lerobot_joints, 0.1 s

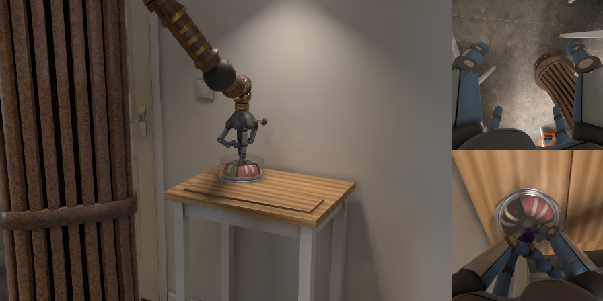R joints -74 -37 97 76 37 -83 -107, 391 -736 105, -1 0 -100, 20 98 0, 0, tips 0 27 140, 22 0 184, 0 35 126, -21 0 183. L joints -80 46 85 98 -46 -98 78, 587 -20 269, 0 0 -100, 0 -100 0, 195, tips 0 110 179, 110 0 179, 0 -110 179, -110 0 179. Torso joints 712. Camera -1621 79 670, 91 -34 -25, -35 -94 0
{"right_j1.pos": -74.5, "right_j2.pos": -36.8, "right_j3.pos": 96.6, "right_j4.pos": 76.4, "right_j5.pos": 36.5, "right_j6.pos": -83.2, "right_j7.pos": -107.4, "right_grip.pos": 0, "right_thumb_x.pos": 0.0, "right_thumb_y.pos": 26.5, "right_thumb_z.pos": 139.7, "right_index_x.pos": 21.8, "right_index_y.pos": 0.2, "right_index_z.pos": 183.7, "right_middle_x.pos": 0.0, "right_middle_y.pos": 34.7, "right_middle_z.pos": 125.5, "right_ring_x.pos": -21.2, "right_ring_y.pos": -0.3, "right_ring_z.pos": 183.1, "left_j1.pos": -80.5, "left_j2.pos": 45.9, "left_j3.pos": 85.5, "left_j4.pos": 97.5, "left_j5.pos": -46.3, "left_j6.pos": -98.4, "left_j7.pos": 78.1, "left_grip.pos": 100, "left_thumb_x.pos": 0.0, "left_thumb_y.pos": 109.7, "left_thumb_z.pos": 178.9, "left_index_x.pos": 109.8, "left_index_y.pos": 0.0, "left_index_z.pos": 178.8, "left_middle_x.pos": 0.0, "left_middle_y.pos": -109.8, "left_middle_z.pos": 178.8, "left_ring_x.pos": -109.8, "left_ring_y.pos": 0.0, "left_ring_z.pos": 178.8, "t1.pos": 712.0}

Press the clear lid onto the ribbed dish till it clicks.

{"right_j1.pos": -74.7, "right_j2.pos": -36.8, "right_j3.pos": 96.6, "right_j4.pos": 75.9, "right_j5.pos": 36.5, "right_j6.pos": -82.9, "right_j7.pos": -107.4, "right_grip.pos": 0, "right_thumb_x.pos": 0.0, "right_thumb_y.pos": 34.4, "right_thumb_z.pos": 122.5, "right_index_x.pos": 9.6, "right_index_y.pos": 0.1, "right_index_z.pos": 178.4, "right_middle_x.pos": 0.0, "right_middle_y.pos": 34.3, "right_middle_z.pos": 132.0, "right_ring_x.pos": -8.3, "right_ring_y.pos": -0.1, "right_ring_z.pos": 177.5, "left_j1.pos": -80.5, "left_j2.pos": 45.9, "left_j3.pos": 85.5, "left_j4.pos": 97.5, "left_j5.pos": -46.4, "left_j6.pos": -98.4, "left_j7.pos": 78.2, "left_grip.pos": 100, "left_thumb_x.pos": 0.0, "left_thumb_y.pos": 109.7, "left_thumb_z.pos": 178.9, "left_index_x.pos": 109.8, "left_index_y.pos": 0.0, "left_index_z.pos": 178.8, "left_middle_x.pos": 0.0, "left_middle_y.pos": -109.8, "left_middle_z.pos": 178.8, "left_ring_x.pos": -109.8, "left_ring_y.pos": 0.0, "left_ring_z.pos": 178.8, "t1.pos": 712.0}
